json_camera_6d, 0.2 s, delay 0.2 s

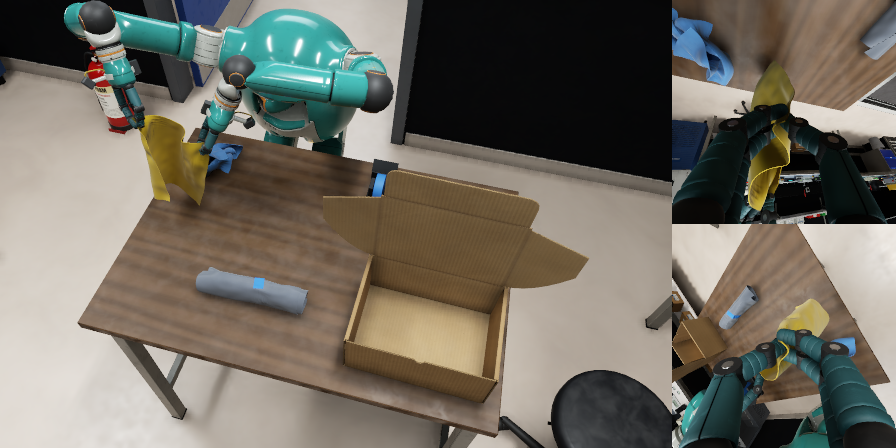R -462 -241 1270, 21 85 48, -60 -27 75, 0, tips 0 -5 143, 12 0 143, -12 2 144. L -321 -183 1313, -48 62 62, 7 73 -68, 0, tips 0 3 146, 12 -4 146, -12 -5 147. Base. Camera 1184, 1 -60 -80
{"right": {"position": [-0.462, -0.241, 1.270], "rotation": [-0.769, 0.447, -0.457, -0.603, -0.270, 0.751], "gripper": 0.000, "thumb": [0.000, -0.005, 0.143], "index": [0.012, 0.000, 0.143], "middle": [-0.012, 0.002, 0.144]}, "left": {"position": [-0.321, -0.183, 1.313], "rotation": [0.876, 0.278, 0.393, 0.071, 0.733, -0.676], "gripper": 0.000, "thumb": [0.000, 0.003, 0.146], "index": [0.012, -0.004, 0.146], "middle": [-0.012, -0.005, 0.147]}, "base": [0.000, 0.000, 0.000]}

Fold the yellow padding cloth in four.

{"right": {"position": [-0.477, -0.243, 1.282], "rotation": [-0.888, 0.354, -0.292, -0.424, -0.390, 0.817], "gripper": 0.000, "thumb": [0.000, 0.014, 0.131], "index": [0.012, -0.012, 0.137], "middle": [-0.012, -0.011, 0.137]}, "left": {"position": [-0.323, -0.187, 1.310], "rotation": [0.906, 0.290, 0.309, 0.015, 0.706, -0.708], "gripper": 0.000, "thumb": [0.000, -0.024, 0.128], "index": [0.012, 0.015, 0.136], "middle": [-0.012, 0.017, 0.135]}, "base": [0.000, 0.000, 0.000]}
